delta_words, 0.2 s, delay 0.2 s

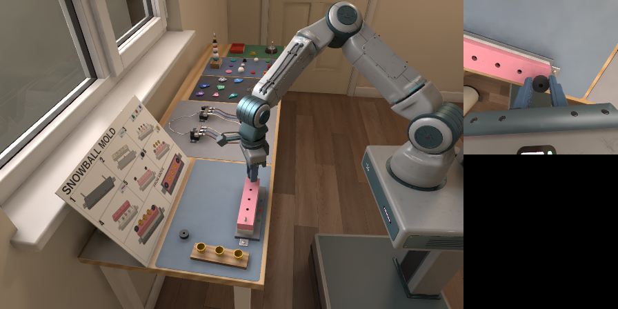R 44 656 682, 0 100 0, -24 0 97, 26. Base. Camera 740, -2 64 76, 100 3 0

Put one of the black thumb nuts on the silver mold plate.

R right 1 down 11 tipaway 0 close 13 B500500500
